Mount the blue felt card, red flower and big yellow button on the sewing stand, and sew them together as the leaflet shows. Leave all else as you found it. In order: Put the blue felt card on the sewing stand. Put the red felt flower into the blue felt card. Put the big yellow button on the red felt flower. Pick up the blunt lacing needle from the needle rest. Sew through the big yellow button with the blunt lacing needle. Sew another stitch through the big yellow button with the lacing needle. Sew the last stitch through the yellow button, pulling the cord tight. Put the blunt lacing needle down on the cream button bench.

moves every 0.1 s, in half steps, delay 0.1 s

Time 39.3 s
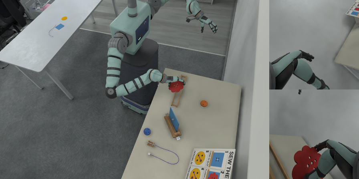C556 R542743410542591494590458488080t513480598i518588605m504584605e432721392 L608709496530591470436542564080t513510603i518411604m503410605e575672598

B514457427
B514456425
B514456426
B513457428
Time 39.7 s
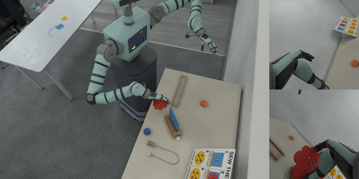C556 R512743378539591486585458468080t513480598i518588605m504584605e401721384 L595709447522591464451542577080t513510603i518411604m503410605e585672554

B513460432
B512464439
B510469447
B508475457
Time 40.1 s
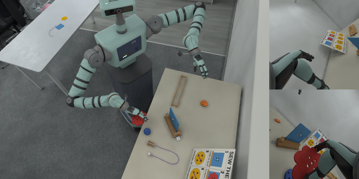C556 R476743354536591478576458451080t513480598i518588605m504584605e370721384 L572709404515591461469542585080t513510603i518411604m503410605e586672512

B507481468
B505488480
B502495492
hold
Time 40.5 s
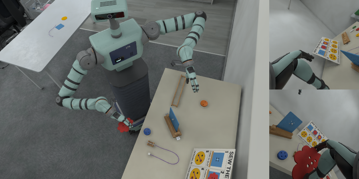C556 R457743345533591474571458444080t513480598i518588605m504584605e355721386 L557708385511591459478542588080t513510603i518411604m503410605e583672491

Rt501507503i500497501m499498500
hold
hold
hold
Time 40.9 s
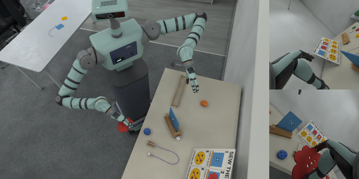C556 R458743346533591474571458443080t513480598i518588605m503584605e354721386 L558709386510591459478542588080t513510603i518411604m503410605e583672490

hold
hold
hold
R518498502512504489500 L489502495501514494500t500498501i500502501m500502500
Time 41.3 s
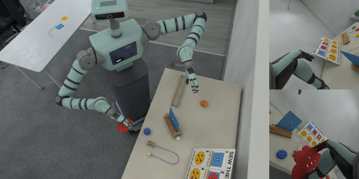C556 R458743345533591474571458443080t513480598i518588605m503584605e354721386 L558709385510591459478542588080t513510603i518411604m503410605e583672490

R534502501524506482500 L479506487504528488500t500492502i500505501m500503500
R540504499529506478500 L477506484505532487500t500498501i500502501m500502500
R540504499528506477500 L477506484505534487500t500493501i500503501m500502500
R539504500528508477500 L476506485504534488500t500480502i500512503m500507501
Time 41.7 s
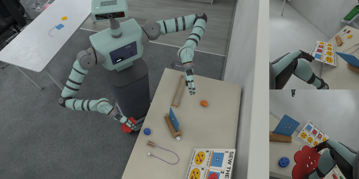C556 R464744346543589486564460435080t513480598i518588604m503584605e359725385 L555710383510591460495541591079t513506605i518415605m503413605e583673488

R540502502528508477500 L476504485504532488500t500497500i500504500m500505500
R540502502528508477500t499507503m501498500 L476506485505532487500i500499499m500504500
R539504500528508477500 L476506485505532487500t500506498m500503499
R539506500528506477500 L476506485505532487500i500496498m500503500
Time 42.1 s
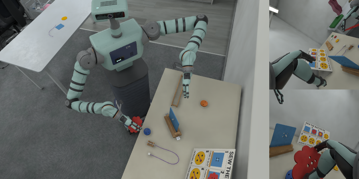C556 R474745346557582502553465423080t513480598i518588604m503584605e367732385 L549712379509592461523536590066t513498605i518422607m503418605e583673483

R540506502528506477500 L476508485505534487500t500498499i500499498m500504500
R540504502526508478500 L476506485504534488500t500495500i500501499m500502500
R539504500526508478500 L476506485504532488500t500484501i500503501m500506500
R540504502528508477500 L476506485505532487500t500498500i500497499m500502500
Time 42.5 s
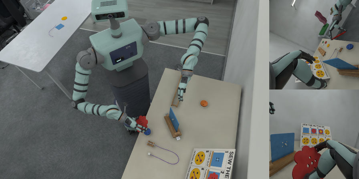C556 R484747346571569515544474414080t512481598i518588604m503584605e375739387 L544714375508592463548529583064t513498604i518422606m503422605e583672477

R540504502528508477500 L476506485505532487500t500499500i500502499m500504500
R540506502528508477500t501507504 L476506485505534487500i500506498
R540506502528506477500 L477506484505534487500t500492500i500500501m500503500
R540506502527506479500 L477506484505532487500t501476496i500508501m500508499
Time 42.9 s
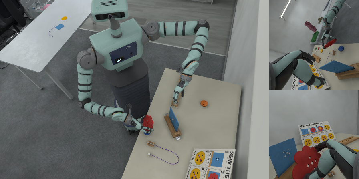C556 R493748347583551524535487407080t512481598i518588604m503584605e384744390 L539717372508593465570520569055t513493605i518424606m504427605e581673469

R541506504527508479500 L476506485504532488500t500498500i500505499m500504500
R541506504528508477500 L476508485504532488500i500504498m500502500e486510454
R541506504528508477500 L477510487504530488500t499508501i500504499m500502501
R541506504528508477500 L478512486504528488500i500504500
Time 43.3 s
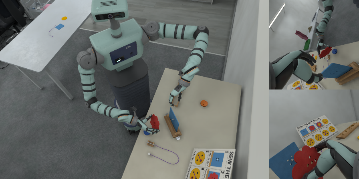C556 R503749347591530529529502404080t513482600i518589604m503585605e393748394 L534719368509594466586510549041t513485604i517430605m504432605e579676459

R541506504526508478500t500504501m500496501 L482514483503524491500t500491499i500505500m500502500
R541506504525508480500 L488520482502518492500t500500499i500502500
R541504506524506482500 L493528483503514493500t500502500
R542502508517504486500 L499534481
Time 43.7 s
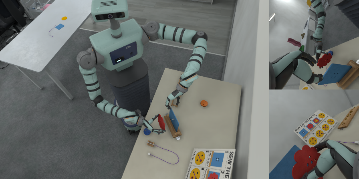C556 R513750347596508527526518405080t514482600i518590604m503585605e403751397 L531723364509594467595502533036t513483604i517435605m504434605e576679451

R541502511512504489500 L503534483
R539500512 L502522489
R535496513502502499500t499506502m500498500 L501508497
R521496510
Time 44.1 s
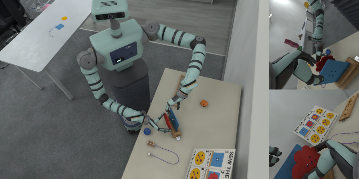C556 R523751349597497525525525406080t514481599i518589604m503584606e412751400 L531730360509594468596500529040t512487604i517435605m504434605e574684447

R508496504
hold
hold
hold
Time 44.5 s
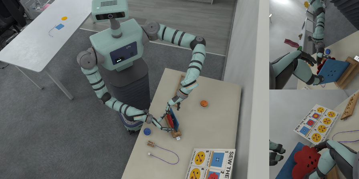C556 R526751350597497525525525406080t513481598i518589604m503584605e416751401 L531731360510594467596500530040t512487604i517435605m504434605e574684447

hold
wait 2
L497496502
R497496502 L495494503
hold
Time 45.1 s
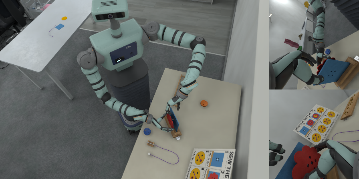C556 R526751350597497525524525406080t513481598i518589604m503584605e416751401 L531731360510594468596500530040t512487604i517435605m504434605e574684447

hold
R504498502501498497500
R509500503502498496500
R509498503502498496500
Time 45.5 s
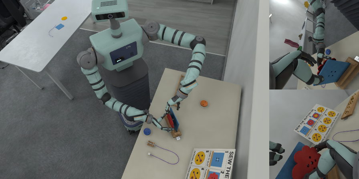C556 R527751350597496525526525407080t513481598i518589604m503584605e416751400 L531730360510594467595500530040t512487604i517435605m504434605e574683447

R508498504
R505498504 L497496502
R505496504
R505496504
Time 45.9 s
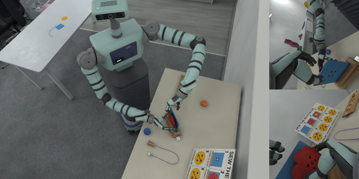C556 R529751351596494526527526407080t513481598i518589604m503584605e417750399 L531730360510594468595500530040t512487604i517435605m504434605e574683447

R505496504 L498496501
R504494502
R501494502
hold
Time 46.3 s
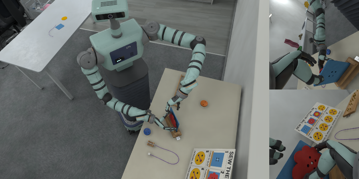C556 R530751351596495526527526407080t513481598i518589604m503584605e418750399 L531730360510594468595500530040t512487604i517435605m504434605e574683447

R498496504t502506503i499497501m501498500 L498500501
R499496506 L499510496
L502520492t500499500i500501500
R498498501 L502524492m500501500
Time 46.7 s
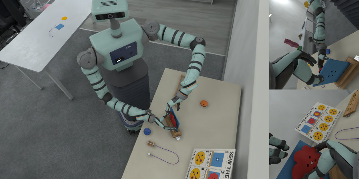C556 R530751352596495526527526407080t514481598i517589604m503584605e419750400 L531732359510594468596500530040t512487604i517435605m504434605e573684447

R498500501 L501526490t500498500i500502500m500503500
R500498500t499506502 L501528490t501492499i500505499
L502526492t500498500i500502500
L502526492t500494499i500504499m500502499
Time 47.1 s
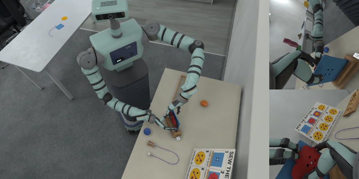C556 R530752351596495526526526407080t514481598i517589604m504584605e419749399 L532738357510594468596500530035t513484604i517437605m504436605e572689445

R498496501 L502524492t501484496i500511498m500507498e491512490
R499496503 L499514496t500496500i500502500m500502500
Lt500506501i500496501m500499501
R499496503
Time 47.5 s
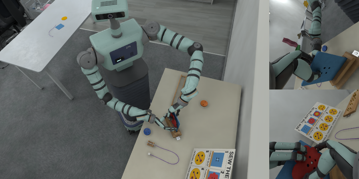C556 R531751351596495526526526407080t513482599i517589604m504585605e419749399 L532744355510594468596500530020t513475603i517443604m504441604e571691443

hold
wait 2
Lt500497500i500502500m500503500
Lt500495500i500505500m500505500
Lm500505500
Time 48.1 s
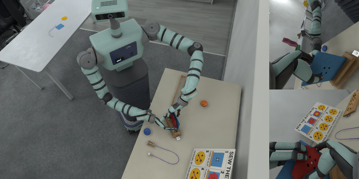C556 R531751351596495526526526407080t513482599i517589604m504585605e419749399 L533744355510594468596500530031t513482604i517439605m504439605e571691443

Lt500496500i500505500m500505500
Rt499505502i500495501m500496500 Lt500497500i500505500m500505500
Lt500497500i500505500m500505500
Lt500497500i500505500m500505500
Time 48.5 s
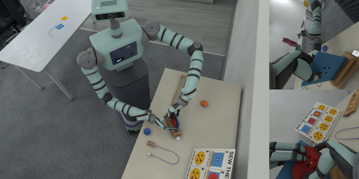C556 R531751351596495526526526407080t513482598i517589604m504585605e419749399 L533744355510594468596500530019t513477604i517445605m504446605e571691443

Lt500497500i500505500m500505500
Lt499497500i500505500m500499500
Ri500497502m500499501 Lt499496500i500505500
Li500501500
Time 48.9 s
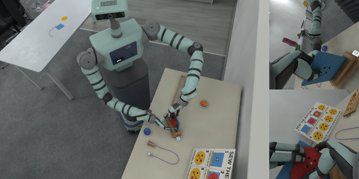C556 R531751351596495526526526407080t512485600i518587605m503583605e419749399 L533744355510594468596500530011t513474604i517451606m504450606e571691443

Rt500502501m500499500 Lt500496500
Lt501498499i500504498m500502499
Lt501494498i500508498m500504499
Lt501490496i500510496m500505498
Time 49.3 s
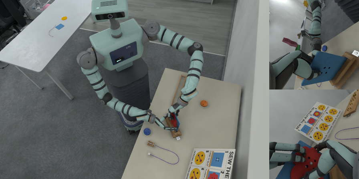C556 R531751351596495526526526407080t512485600i518587605m503583605e419749399 L533744355510594468596500530009t513472604i518452605m504449605e571691443

Lt501488496i499511496
Lm500503499
Rt501500500i500499500
Lm500501500
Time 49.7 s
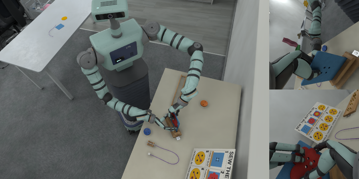C556 R531751351596495526526526407080t513487601i518585605m504583605e419749399 L533744355510594468595500530004t513470604i517454605m504453604e571691443

hold
Lt501488496
Lm500501499
hold
Lt501489496
Lm500502500
hold
hold
hold
hold
hold
Lm500502499
hold
hold
hold
Lt500489496
hold
Li500509497
hold
hold
hold
hold
hold
hold
Lm500502498
hold
hold
hold
hold
hold
hold
Lt501489496
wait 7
Rt501499500m500500501
Rt500497499i500505499m500506499
Rt500493497i500512494m500515495
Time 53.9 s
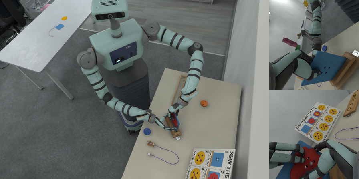C556 R531751351596495526526526407080t513486601i518585605m504583605e419749399 L533744355510594468595500530004t513470604i518454606m503453603e571691443

Rt499492496i500515492m500518493
Ri500511493m500513494
hold
R494496502t500498499
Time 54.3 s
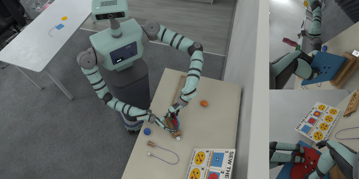C556 R531751351596495526526526407080t513478597i518600597m504601599e419749399 L533744355510594468595500530004t513470604i518454606m503453603e571691443

R487496499t500499499 Lt501489497
R481496496
R475494495
R469494494 Lt500493498i499506498
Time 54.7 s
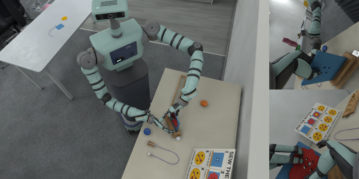C556 R528751351596495526526526407080t513477596i518601597m504602598e417750399 L533743355510594468595500530004t513470604i518454606m503453603e571691443

R460492491 Lt500498500i500501500m500501500
R448488487 Lt500501500i500499500m500499500
R441484484498500501500 Lm500499500
R439484485493498504500 Lt500499499i500501499m500500499
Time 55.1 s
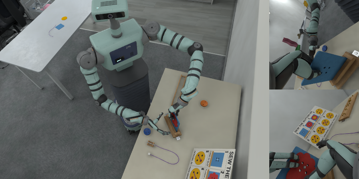C556 R518750348597495526526526407080t513477596i518601597m504602598e409750398 L533743355510594468595500530006t513471604i518453606m503452603e571691443

R441478487488498508500 L498496501t500500499i500501500
R442474489483498514500 L497492502t500503500i500497500m500497500
R443472490478496517500 L496488505t500510500i500487499m500490501
R442470493475496520500 L497484507t500505500i500492499m500494501
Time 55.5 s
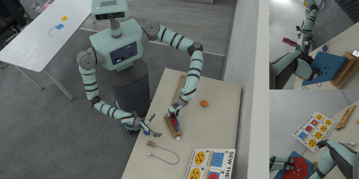C556 R505746344596506527525518405080t513477596i518601596m504602598e397750396 L532743355510594468595500530010t513473604i518451606m503451603e571691443

R442470493473496521500 L497476509t500507500i500491499m500491501
R444470492471496522500 L496468512t500503500i499496500m500495501
R446470491472496523500 L495458518t500508500i499492500m500490501
R447470492474494522500 L497452521498498501500t500504501i499497501m500495501
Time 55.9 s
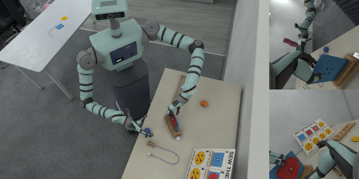C556 R492741342593528525526502403080t513477596i518601596m504602598e386746392 L532737357510594467595500530027t512481604i518441605m503441604e572688445

R445470494473494521500 L501454523499490506500t500506500i500494500m500493500
R445470494471496522500 L507462524498482508500t500504500i500496500m500497500
R445470494471496522500 L513470527496476512500
R445472494474496522500 L516474528496472515500
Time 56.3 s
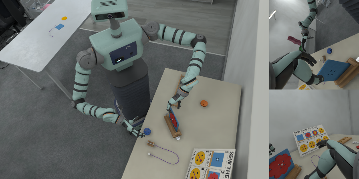C556 R480736340585548520530486406080t513477596i518601596m504602598e374738387 L533729362509594467592505539041t512487604i518434605m503434605e576683450

R447472492474496522500 L519478528496470515500
R447470492473496521500 L519480528496468515500e516476545
R445472494473496521500 L517480529497468517500
R445472494472496523500 L519478528497468517500
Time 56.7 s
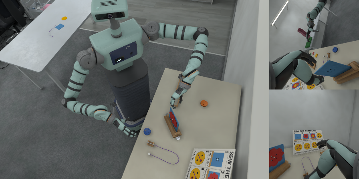C556 R468730338575565510536472411080t513477596i518601596m504602598e362728385 L537724368506594465579517560042t512488604i518433605m503434605e580678461

R445472494472496523500 L519480528497468514500
R446472495474496522500 L517480529496470515500
R448472494474496522500 L517480529496470515500
R448472494473496521500 L519480528496468515500
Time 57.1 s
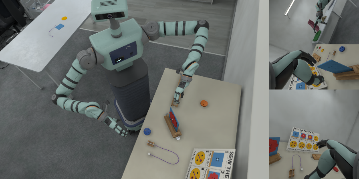C556 R455725335563578497544461419080t513477596i518601596m504602598e352716385 L541720374504593464559527576042t512488604i518433605m503434605e582674472

R445474494471496522500 L519480528496468515500
R446474495472496523500 L517480529497468517500
R446474495474496522500 L517478529497468517500
R445474494474498522500 L519478528496468515500
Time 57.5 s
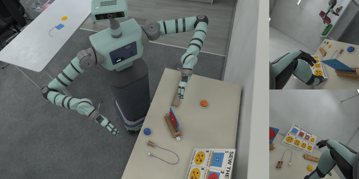C556 R443720333549585481554453430080t513477596i518601596m504602598e343703388 L545716380502592461535535587042t512488604i518433605m503434605e583672482

R445474494472498523500 L519478528496468515500
R453478495476496518500 L519478528496468515500
R476486500488498511500 L519480528496468515500
R494494502 L517482525496472515500
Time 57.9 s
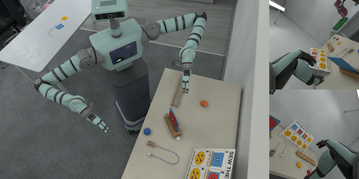C556 R432716331537586466562450440080t513477596i518601596m504602598e336689394 L550711386501591459509541591042t512488604i518433605m503434605e583671490

R500498500498500501500 L509490513498484508500
R500498500
hold
L499496503
